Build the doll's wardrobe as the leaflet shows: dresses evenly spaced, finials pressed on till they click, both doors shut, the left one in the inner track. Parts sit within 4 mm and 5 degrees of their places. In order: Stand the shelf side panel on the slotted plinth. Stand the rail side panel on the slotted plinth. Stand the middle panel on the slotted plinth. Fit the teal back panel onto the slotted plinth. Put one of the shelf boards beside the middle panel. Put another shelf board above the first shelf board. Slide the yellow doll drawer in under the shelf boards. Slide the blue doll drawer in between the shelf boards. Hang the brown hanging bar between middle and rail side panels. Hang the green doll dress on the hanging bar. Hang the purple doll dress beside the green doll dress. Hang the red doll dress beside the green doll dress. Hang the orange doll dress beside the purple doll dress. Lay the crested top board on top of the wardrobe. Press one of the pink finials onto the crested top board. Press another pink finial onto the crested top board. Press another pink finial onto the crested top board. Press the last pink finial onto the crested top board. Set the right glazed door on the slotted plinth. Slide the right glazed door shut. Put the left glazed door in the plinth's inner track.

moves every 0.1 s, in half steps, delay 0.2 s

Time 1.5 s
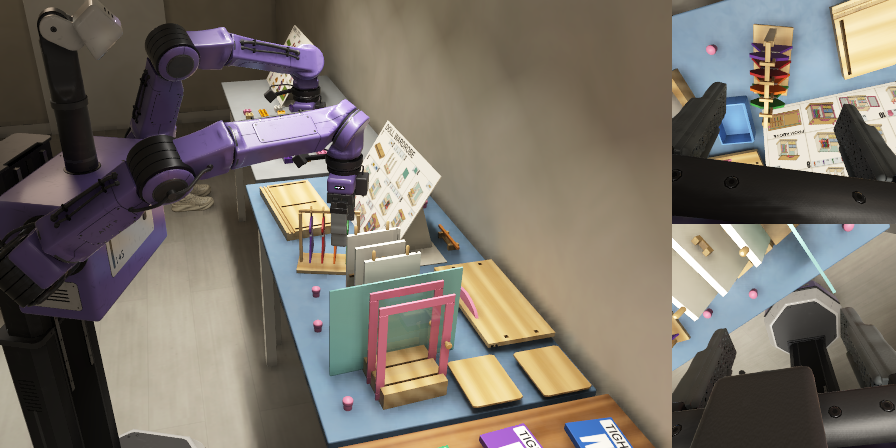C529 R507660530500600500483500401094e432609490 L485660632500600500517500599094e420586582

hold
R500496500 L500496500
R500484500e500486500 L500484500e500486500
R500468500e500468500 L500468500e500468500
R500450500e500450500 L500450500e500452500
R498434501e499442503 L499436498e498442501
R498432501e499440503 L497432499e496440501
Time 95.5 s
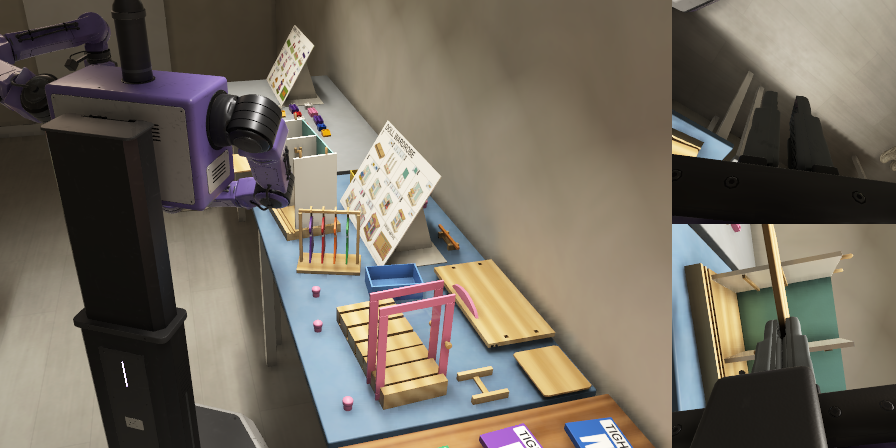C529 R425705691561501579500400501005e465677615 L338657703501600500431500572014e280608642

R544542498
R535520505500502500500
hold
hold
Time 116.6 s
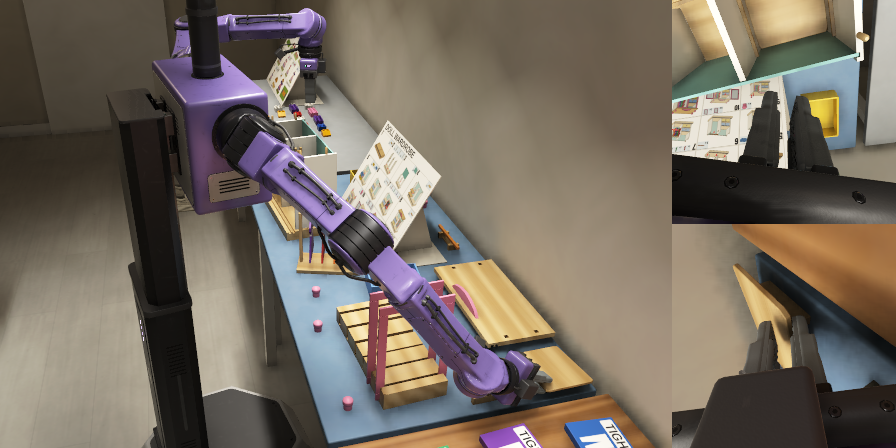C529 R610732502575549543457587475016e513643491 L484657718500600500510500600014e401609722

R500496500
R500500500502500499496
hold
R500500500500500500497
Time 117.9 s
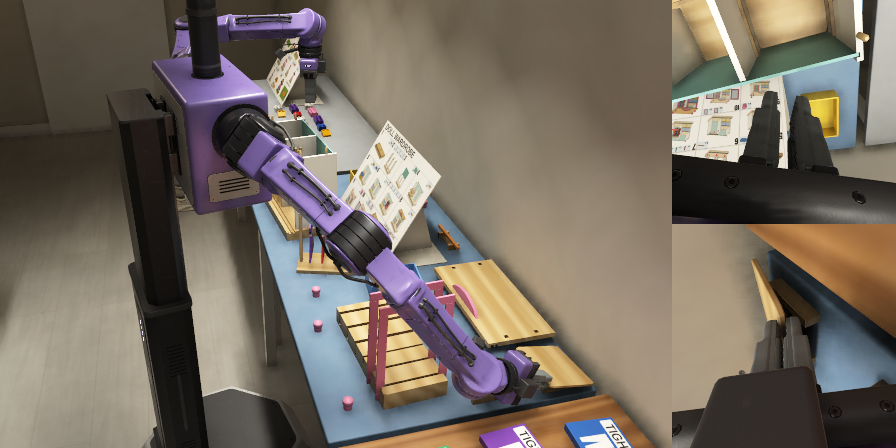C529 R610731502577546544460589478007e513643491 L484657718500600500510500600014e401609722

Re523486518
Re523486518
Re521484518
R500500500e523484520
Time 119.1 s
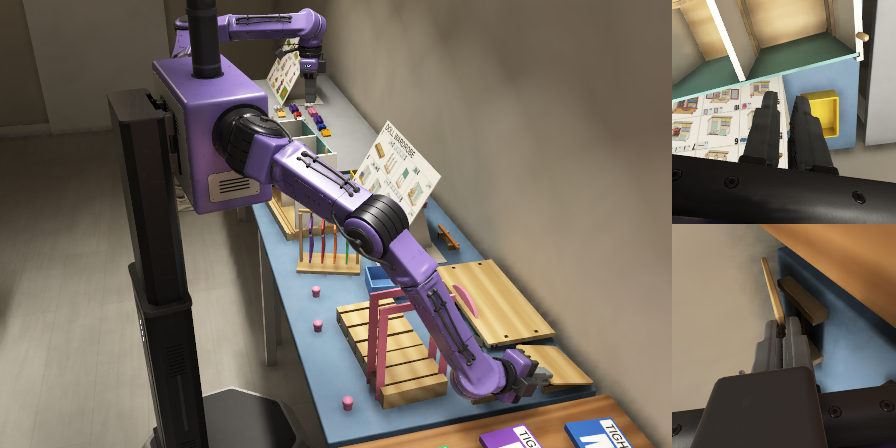C529 R610728503580540546465592480006e520639497 L484657718500600500510500600014e401609722

R517414456506502487500
R514396466504502492500
R505380490503504495500
R491362524501506497500e398422397
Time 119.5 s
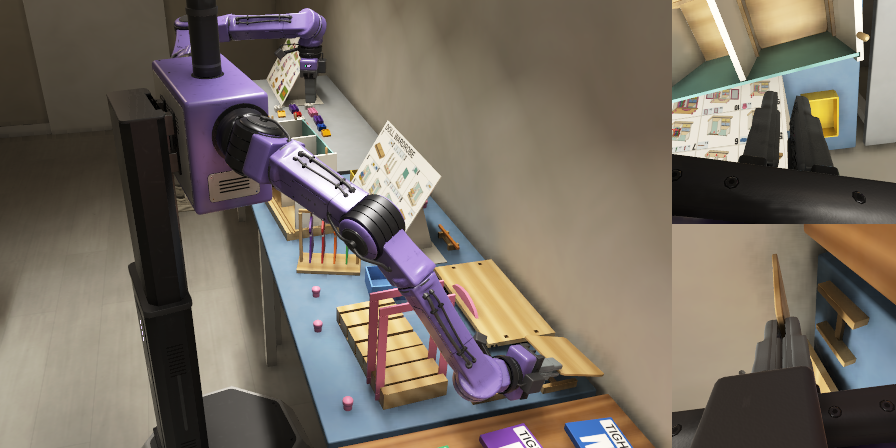C529 R612717498583529547475596485005e518637494 L484657718500600500510500600014e401608722

R479352558
R474344585501504497500
R471340601503504495500
R472340604500506494500
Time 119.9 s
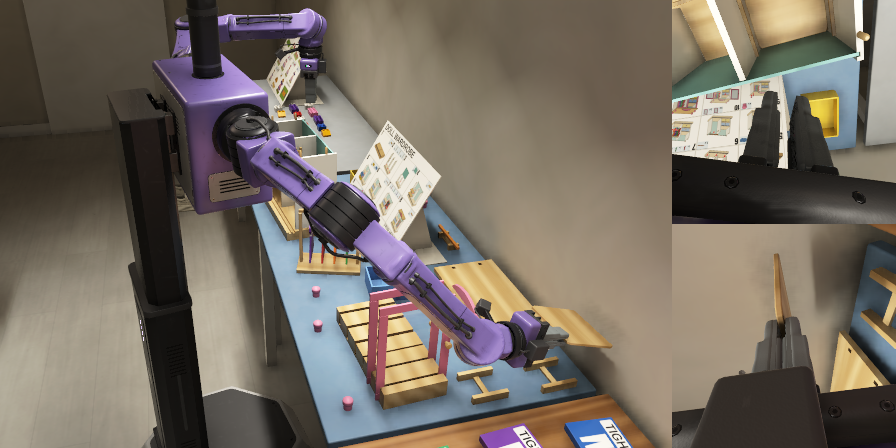C529 R611697500585529544474596487005e506625480 L485657718500600499510500600014e401608722

R470344605500506494500
R467352608498506494500
R462358614501506496500e449562500
R461362617501506496500
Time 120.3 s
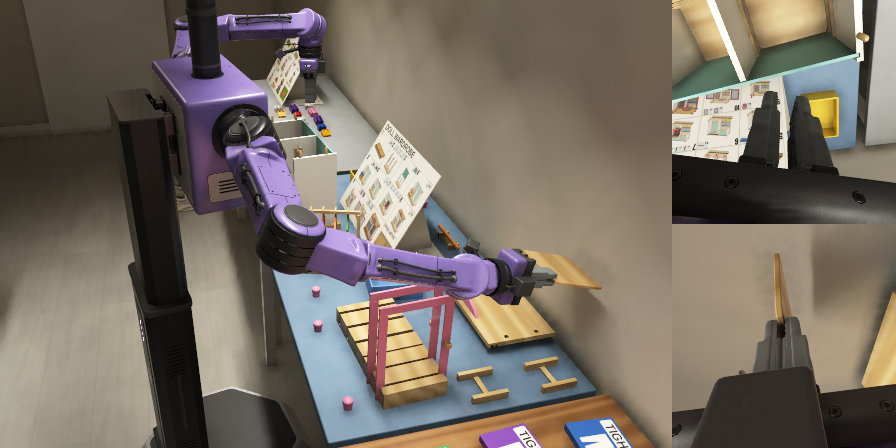C529 R607673517587527541476596488005e485629471 L484657718500600500510500600014e401608722

R461366621501506496500
R459370623501506496500
R459374623501508496500
R458376626501508497500
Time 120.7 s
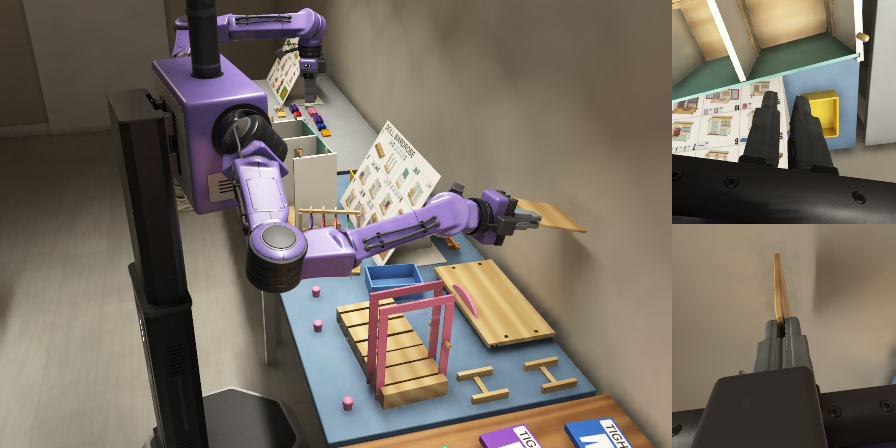C529 R600652535589525538478597489005e479638471 L484657718500600500510500600014e401608722

R456378627501510497500
R454380627501510496500
R459396615501508496500
R472430579
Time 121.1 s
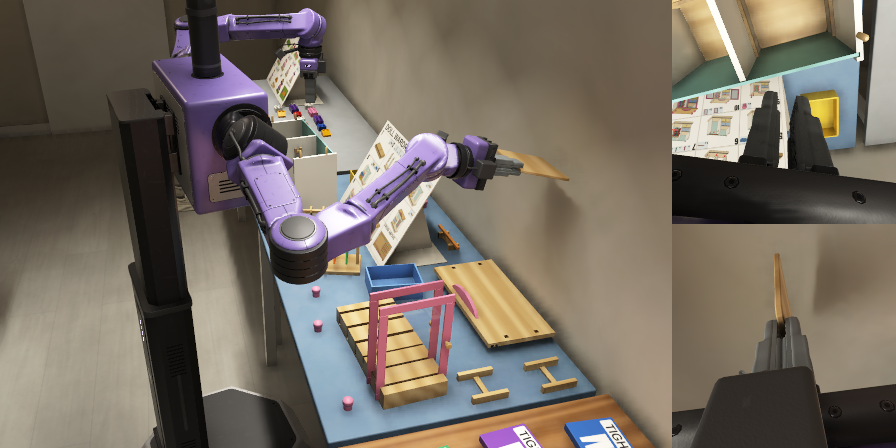C529 R594633554591524534478597490005e488635473 L484657718500600500510500600014e401608722

hold
R494486513
hold
hold
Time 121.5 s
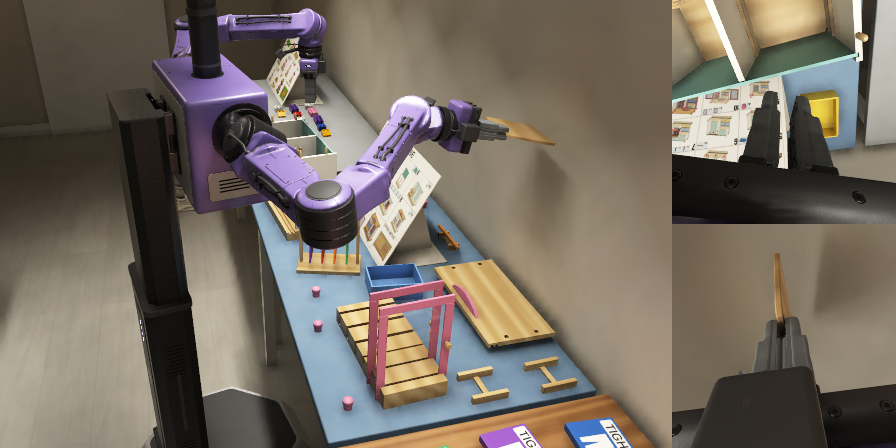C529 R589622567592522532480597491005e499622476 L484657719500600499510501600014e401608722

hold
R487466542499504498500
R474434585501508497500
R459408622501510496500
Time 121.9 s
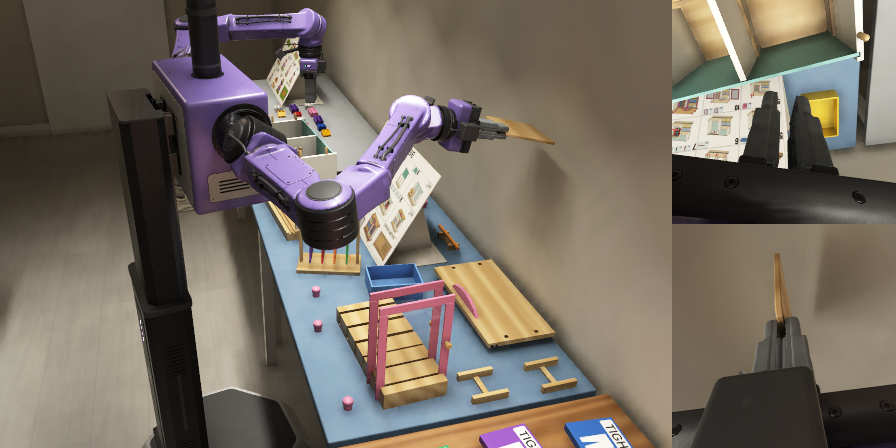C529 R589621567592522532480597491005e499621476 L484657718500600500510500600014e401608722

R452402639501512496500
R448404646500512494500
R444408648500514494500
R441418651500516494500e532354671
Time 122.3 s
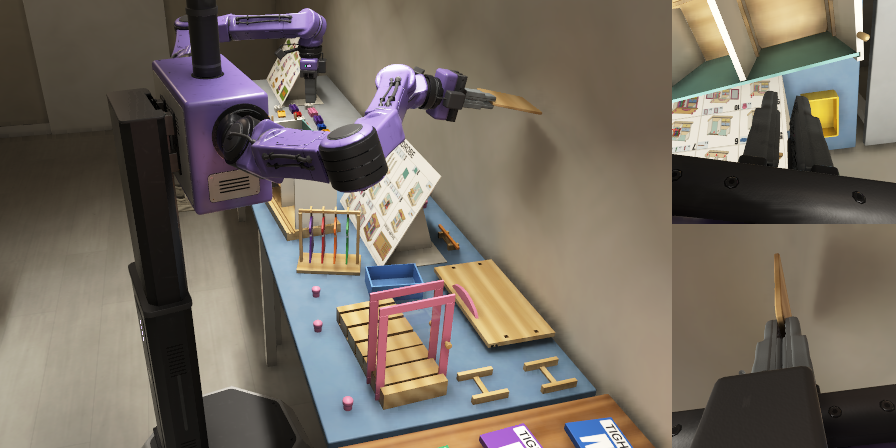C529 R583608584594521526481598492005e509601486 L484657718500600500510500600014e401608722

R438432654502518493500e516372687
R438454654501522491500e504394699
R436478648501524489500e490416702
R440512624501524489500
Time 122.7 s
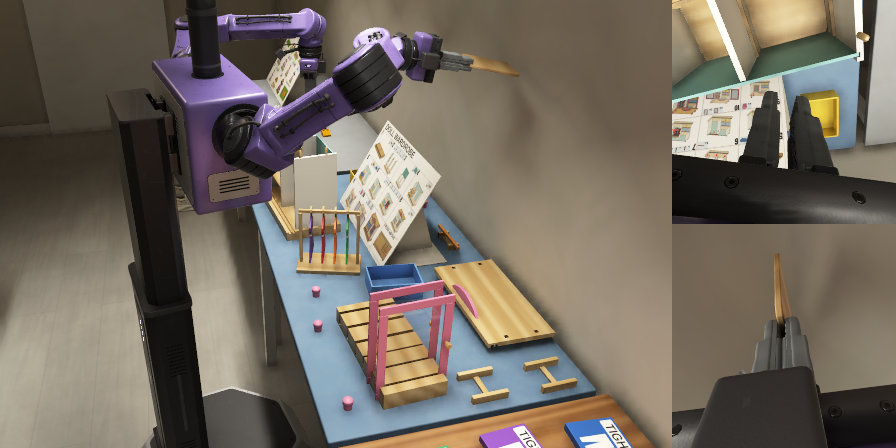C529 R575596606597518517483598494005e515577510 L484657718500600500510500600014e401608722

R447544592502524489500
R460578545502524489500
R476602504501522489500
R491622461501520491500
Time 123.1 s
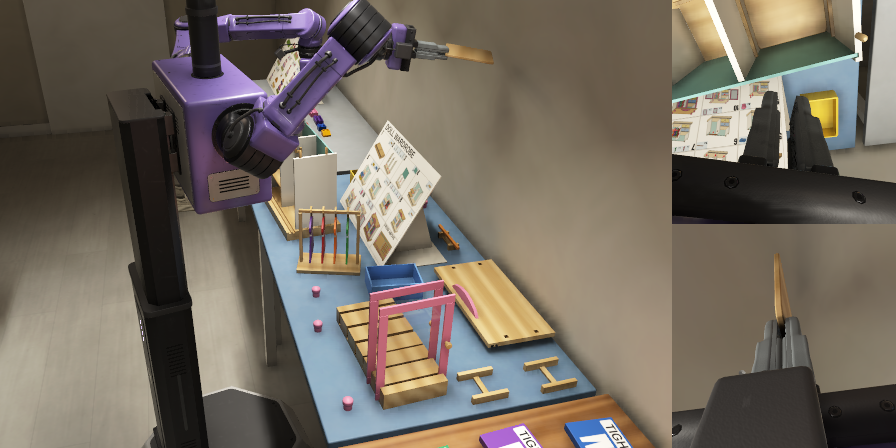C529 R565598625599512504488599497005e513566540 L484657719500600499510500600014e401608722

R502636430500518494500
R510642404501514496500
R515640389501512496500
R515640381
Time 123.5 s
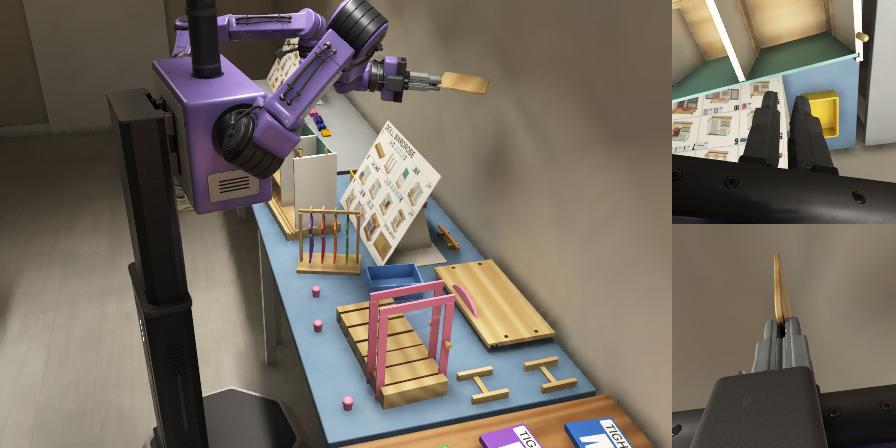C529 R564616620599507493493600499005e512567553 L484657718500600500510500600014e401609722

R512638380499508498500
R505636391499508498500
R498632406
R483616443
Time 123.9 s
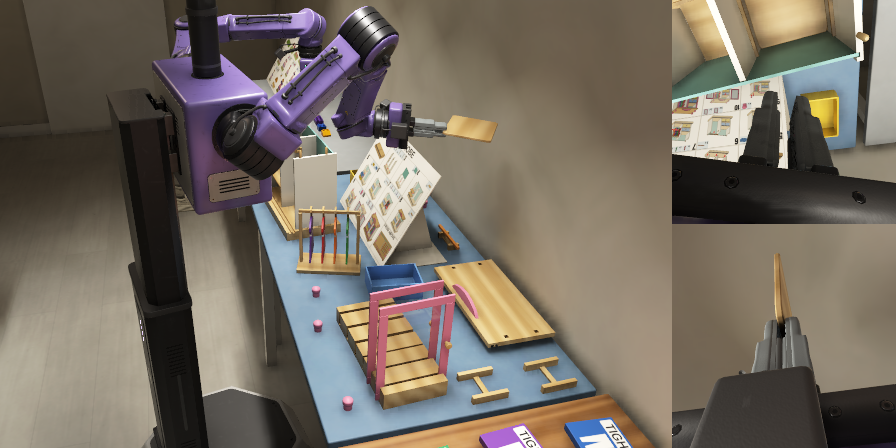C529 R566638602599505489495600499005e517572553 L484657718500600499510500600014e401609722

R471596478500504500500
R461570511
R462548530
R470526529
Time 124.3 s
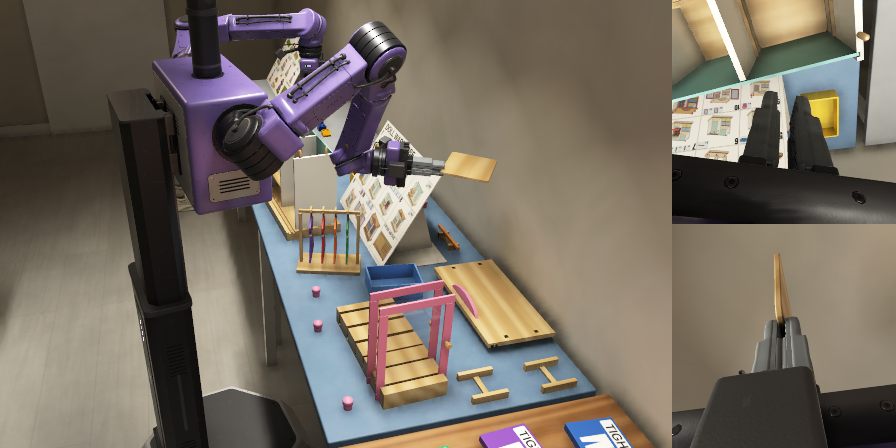C529 R564656593599505486495600499005e521579559 L485657718500600500510500600014e401609722

hold
R494504506
hold
hold
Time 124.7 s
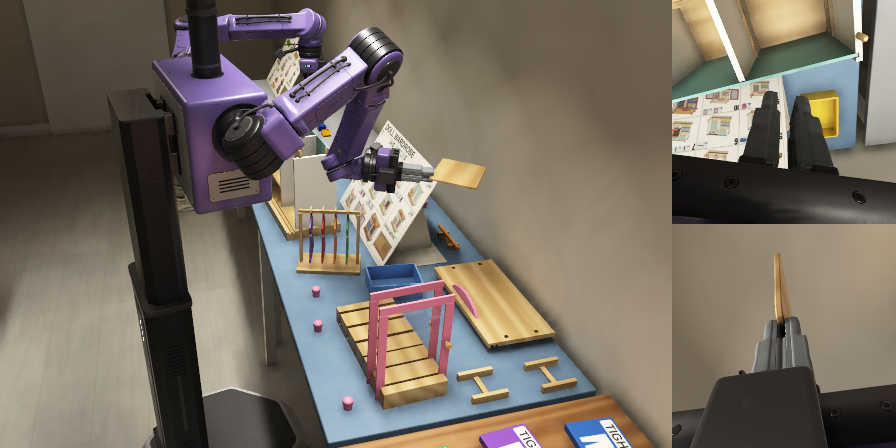C529 R560660597599505485495600499005e521584568 L484657719500600499510500600014e401609722

hold
hold
B493500504
B482500512
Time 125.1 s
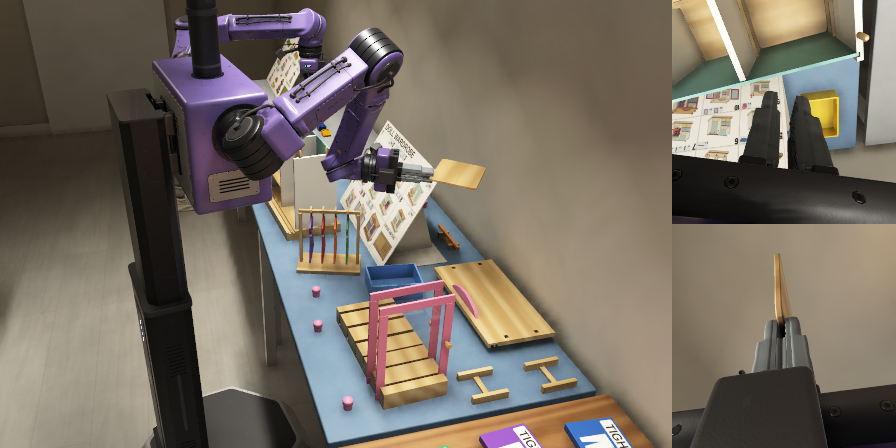C529 R560661597599505485495600499005e521584568 L484657718500600500510500600014e401609722

B468499523
R488494496501500497500 L488494496 B456498535
R487492498 B445498542
L487496500 B438497544
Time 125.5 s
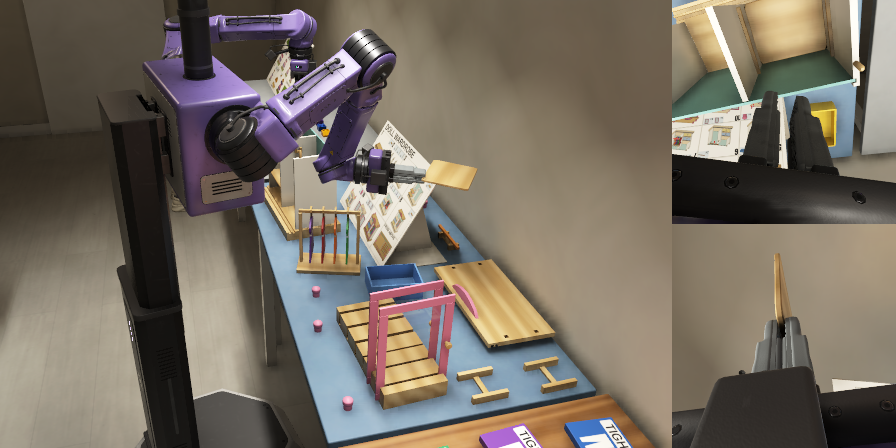C529 R553661598599505489494600499005e515584567 L473657717500600499506501600014e392608719

B434497546
R501500497 B433496547
B435497544
B440497541
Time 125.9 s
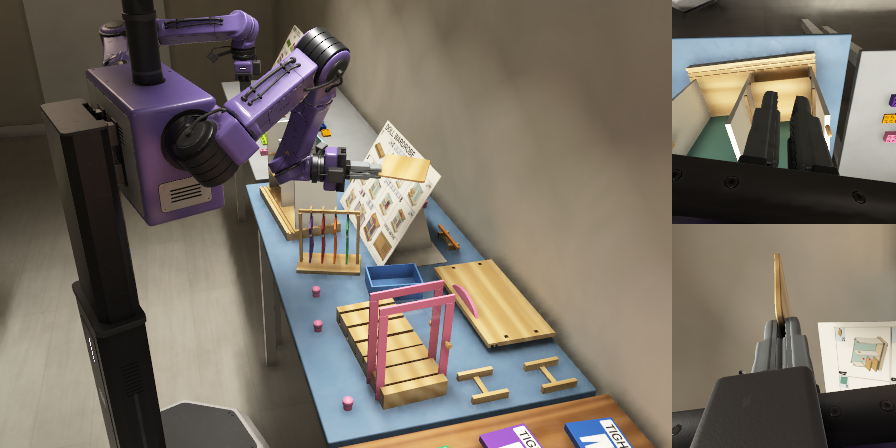C529 R526660602600504501496600498005e496584568 L433657710501600499494501600014e354609703

L502500499 B448497534
B459498528
B471499517
R509504501 L511504502 B485499508
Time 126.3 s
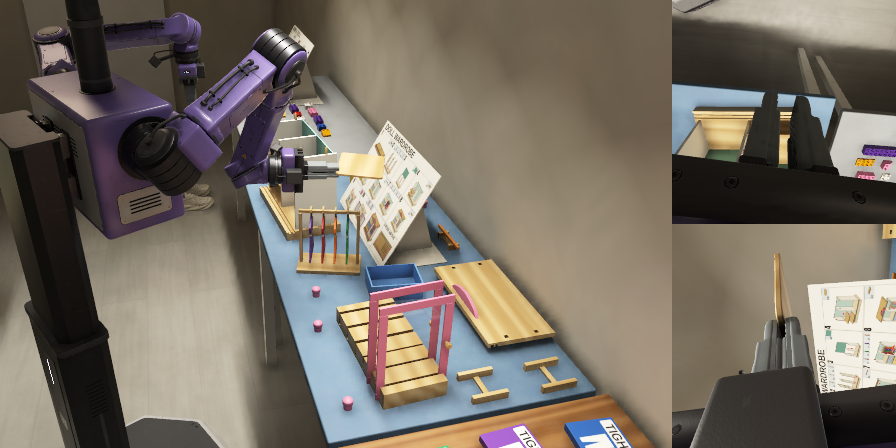C529 R502660603599504513496600498005e475584565 L397656699501600500482500598014e319609683

B495499506
B501499513
B501499528
R497498503 L496500501 B500499544
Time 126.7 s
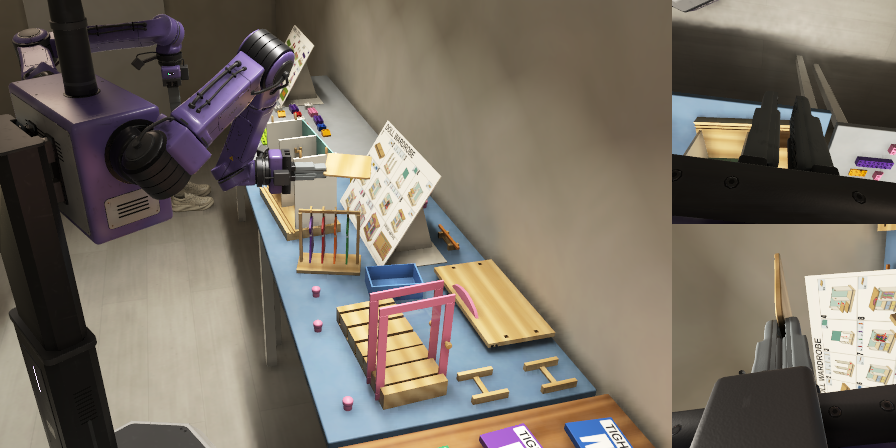C529 R497660603599505516496600498005e469584564 L389657696501600500480500598014e308609675

L489498499 B499499556
R492496501 B500499565
B500499573
B500499577
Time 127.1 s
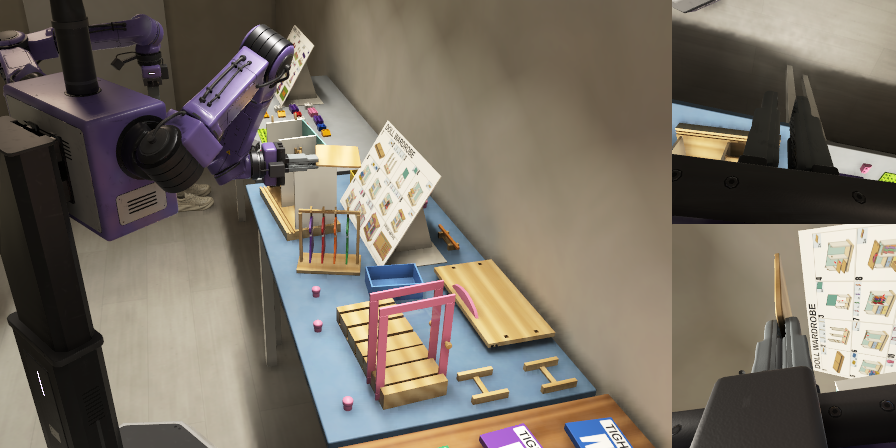C529 R490660619596504528496600497005e467584574 L371657698501600500467500594014e296609668

L500500500 B500499579
B501499577
R497498499 B500499573
B500499566
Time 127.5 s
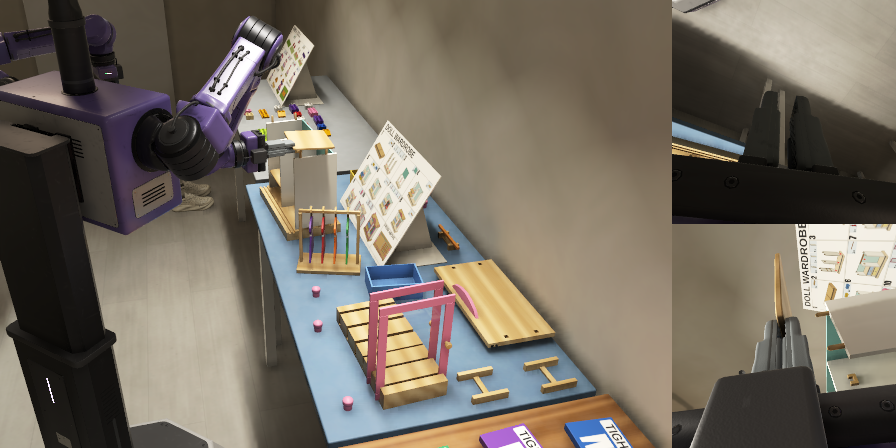C529 R473661645587505548497600496005e461584595 L339657695501600500447500585014e273609650

B500499556
L504498501 B501499544
B501499531
R504500499 L505500503 B500499516
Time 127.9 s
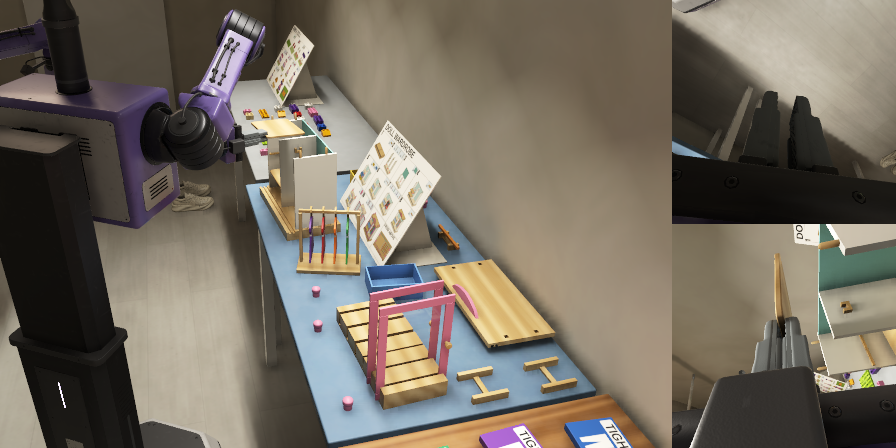C529 R454660661577504563498600496005e451584612 L314657687501600500433501574014e256609629

R506500498 L504500501
hold
L504498499
hold
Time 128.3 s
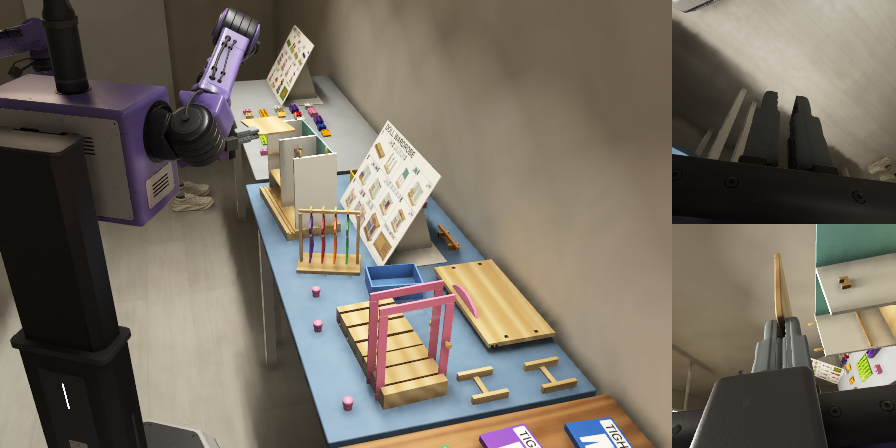C529 R450660665574504567498600496005e447584616 L308657684501600500430501571014e252609622

hold
hold
hold
hold
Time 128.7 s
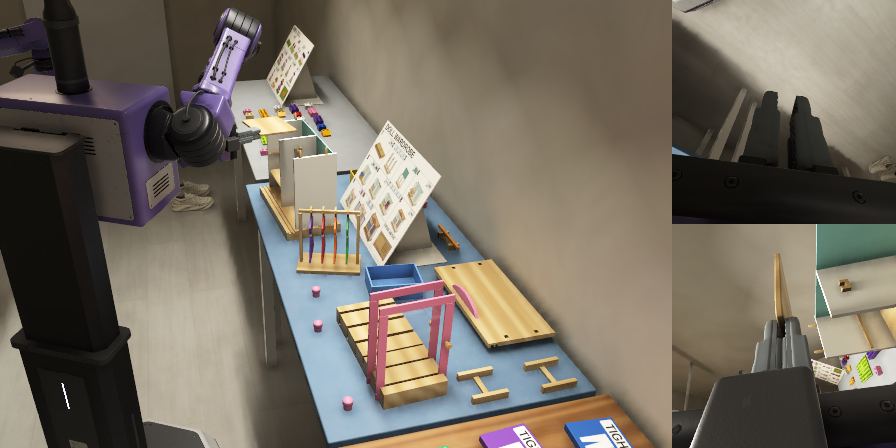C529 R451661665575505566498600496005e448584616 L309657685501600500430500571014e252608623

R498502501 B500500500
R486512509
R469528521
R444556542502502499500
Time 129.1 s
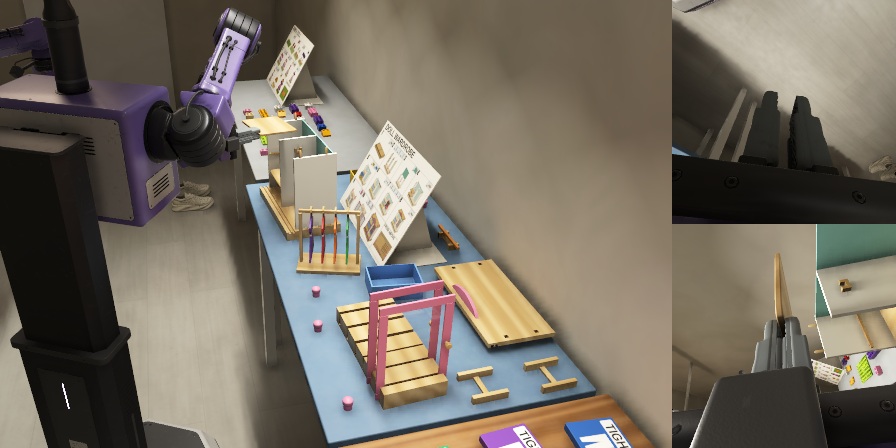C529 R450661665575505566498600496005e448584616 L309657685501600500430500571014e252608623

R424582562502504499500
R414608577502508499500
R415624586502510499500
R420634588504510499500
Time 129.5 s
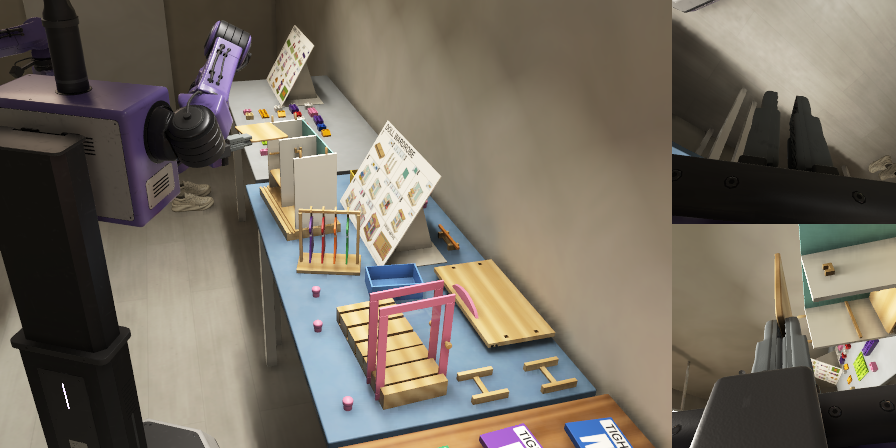C529 R442669671576503565498600497005e441592621 L309657684501600500430500571014e252608623

R429634585504510499500e437680515 Le500498500
R447620575504508499500e463676498
R472600560504508499500e478650484
R505570545e497606484
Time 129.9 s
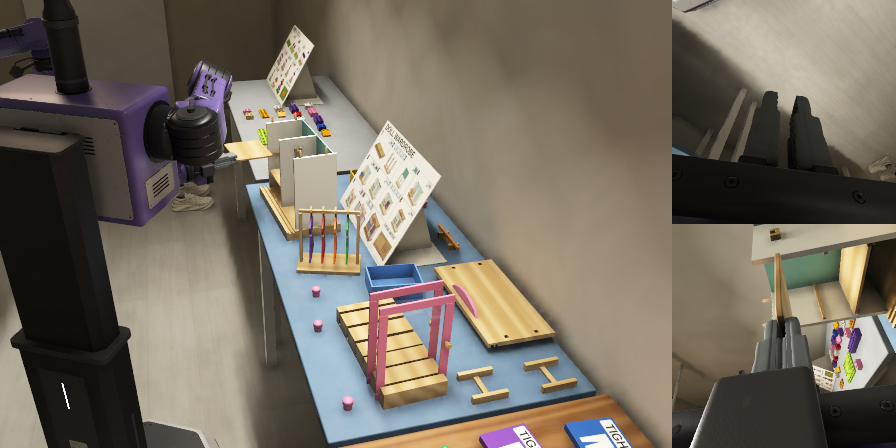C529 R430689685580501560499600499005e428616627 L309657685501600500430500571014e252608623

R526542533
R529520522
hold
hold
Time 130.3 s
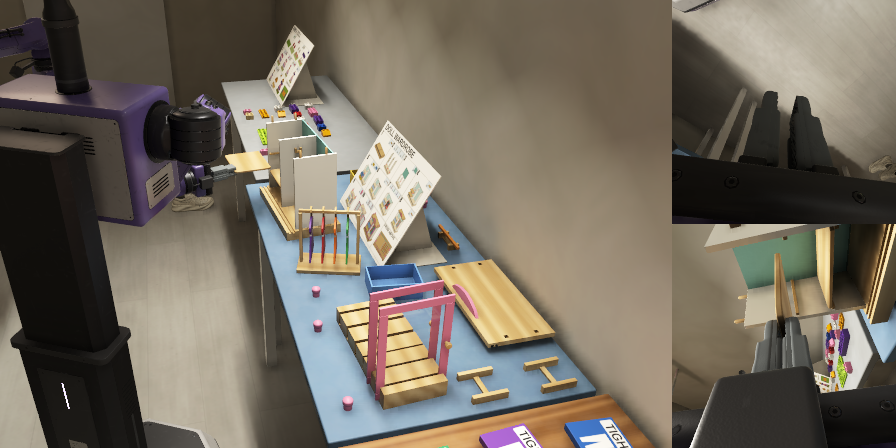C529 R429701692582500557500600500005e426636625 L309657685501600500430500571014e252608623

R504500501
hold
hold
R499498498501504497500
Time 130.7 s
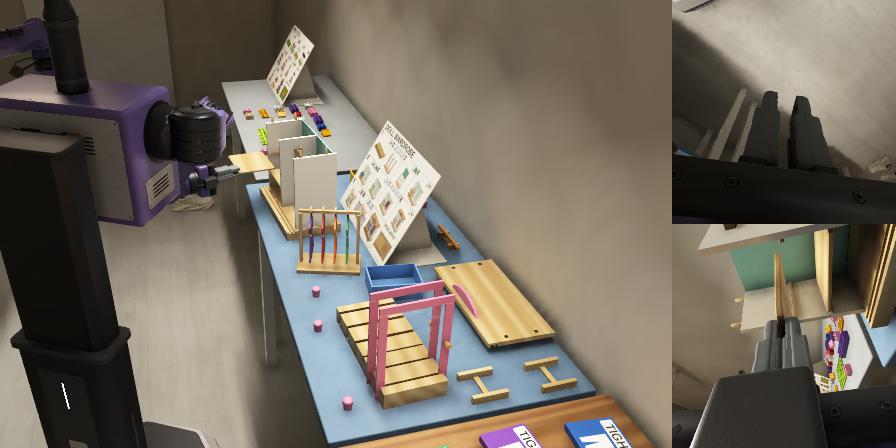C529 R431701693582500558499600500005e427638625 L309657685501600500430500571014e252608623

R497498499501508496500
R504500501
R516500505
R530500509
R537500511
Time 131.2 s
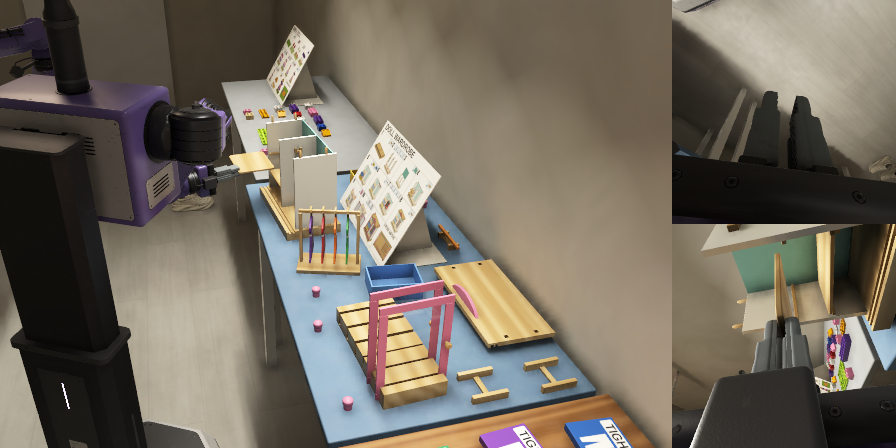C529 R431701693583499555501600500005e426639624 L309657685501600500430500571014e252608623

R545500514
R547500516
R557500519502500499500
R562500521
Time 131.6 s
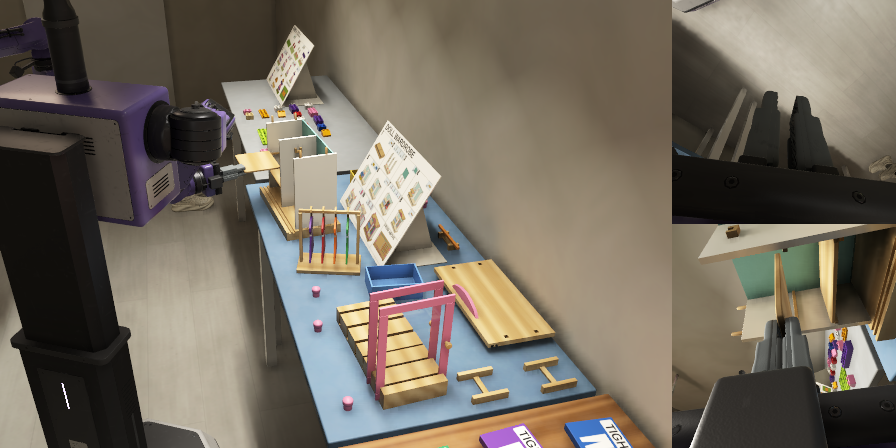C529 R436701695584499555501600500005e429639625 L309657685501600500430500571014e252608623

R569500523
R572500524
R573500524
R572500524
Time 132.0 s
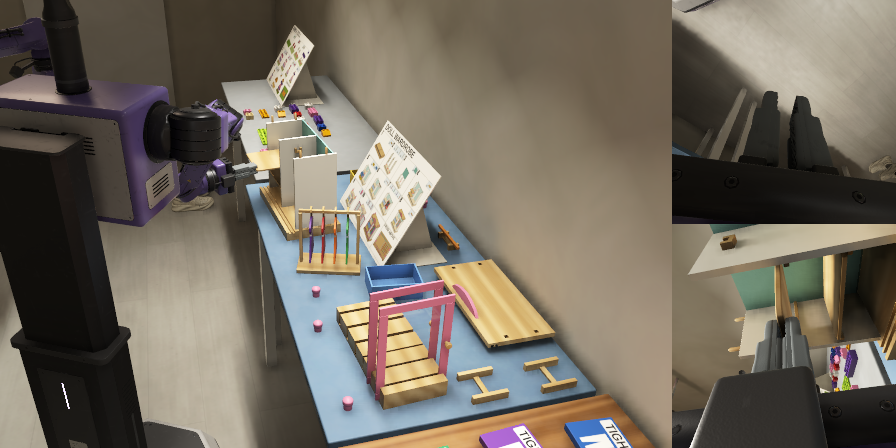C529 R445701698584498555502600501005e434639625 L309657685501600500430500571014e252608623

R566500522
R557500519
R540502512
R522504508
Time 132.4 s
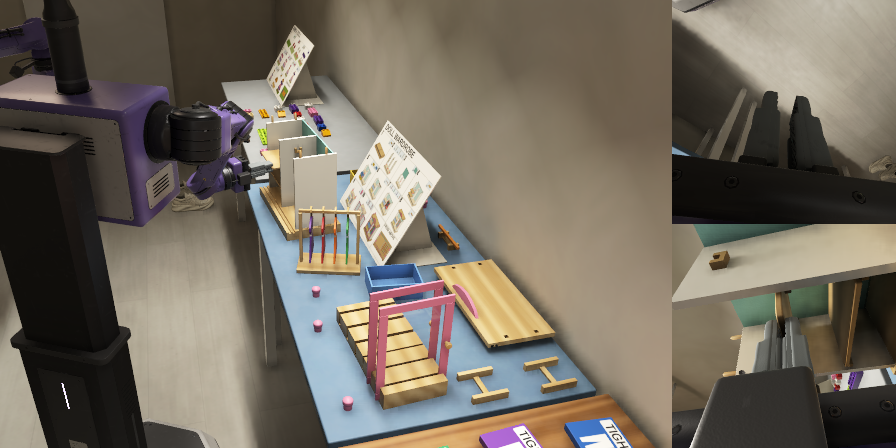C529 R456701702584498555502600501005e440640624 L309657685501600500430500571014e252608623

hold
hold
hold
hold
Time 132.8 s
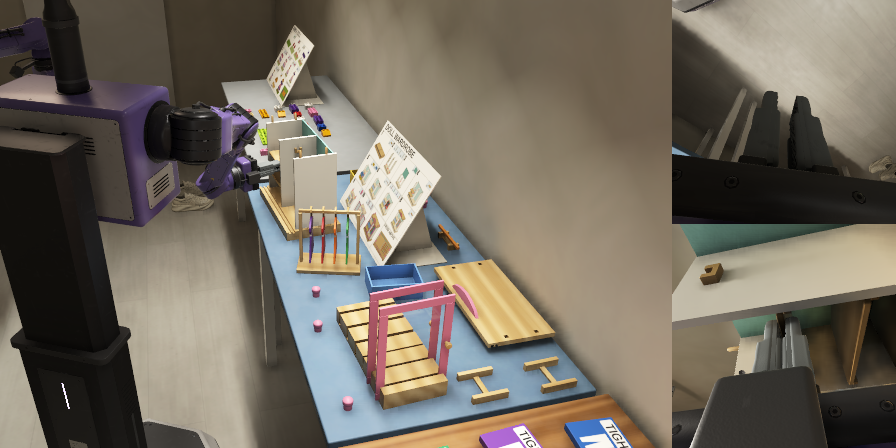C529 R461702704584498555502600501005e442641624 L309657685501600500430500571014e252608623

R499500498500500500511
hold
hold
R500500500
hold
